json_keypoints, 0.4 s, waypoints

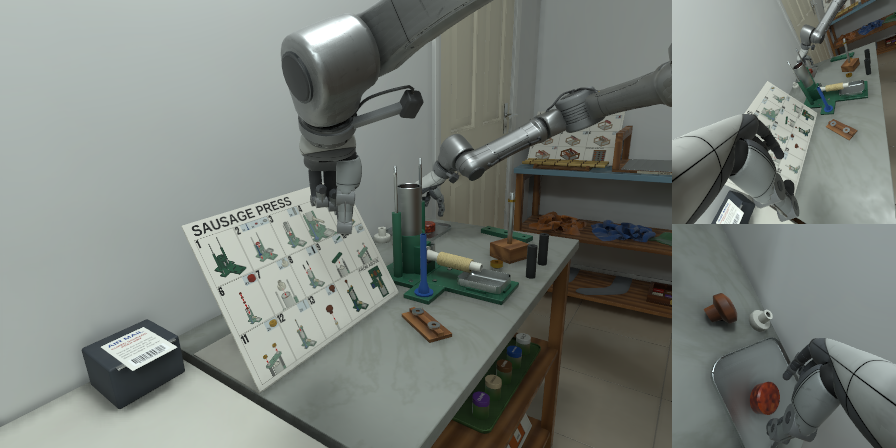R 757 -298 803, 3 -31 -95, 94 33 -8, 40, tips 12 12 134, 16 88 135, 7 47 79, -11 43 70. L 471 466 1022, 0 0 -100, -71 70 0, 20, tips 16 -25 122, 17 -76 123, 7 -47 80, -11 -43 71. Base. Camera 108 899 1202, 63 -72 -30, -77 -64 -7
{"right": {"points": [753.6, -261.4, 917.1, 728.9, -308.4, 805.4, 784.8, -288.5, 800.5], "thumb": [12.2, 11.9, 134.1], "index": [16.3, 88.5, 135.5], "middle": [6.6, 46.8, 78.8], "ring": [-10.8, 43.1, 70.1]}, "left": {"points": [470.4, 466.5, 1142.3, 456.5, 480.4, 1022.3, 484.7, 452.5, 1022.4], "thumb": [15.6, -25.4, 121.7], "index": [17.3, -75.9, 123.4], "middle": [6.7, -46.6, 80.0], "ring": [-10.7, -43.2, 71.4]}, "base": [0.0, 0.0, 0.000]}

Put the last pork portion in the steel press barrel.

{"right": {"points": [756.4, -305.3, 917.3, 730.9, -324.0, 797.5, 780.8, -288.0, 797.1], "thumb": [12.2, 10.9, 134.1], "index": [16.3, 90.5, 135.5], "middle": [6.6, 46.9, 80.0], "ring": [-10.8, 43.2, 71.4]}, "left": {"points": [470.5, 466.4, 1142.7, 456.7, 480.4, 1022.7, 484.7, 452.7, 1022.7], "middle": [6.7, -46.6, 80.1], "ring": [-10.6, -43.2, 71.5]}}
